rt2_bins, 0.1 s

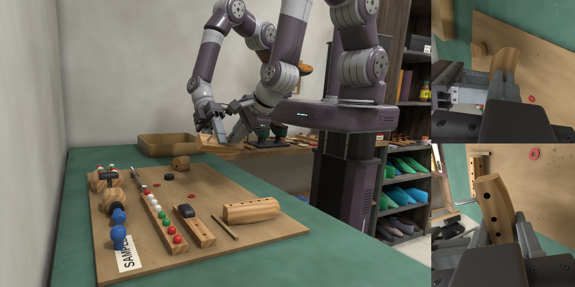R 427 34 139, 1 69 -73, 23 -71 -67, 38. L 382 58 164, 13 -66 -75, -1 75 -66, 5. Base. Camera 778 733 298, -43 -88 -19, -90 44 3

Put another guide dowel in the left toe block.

0 128 128 128 128 128 128 178 129 127 126 127 128 128 255 128 128 128
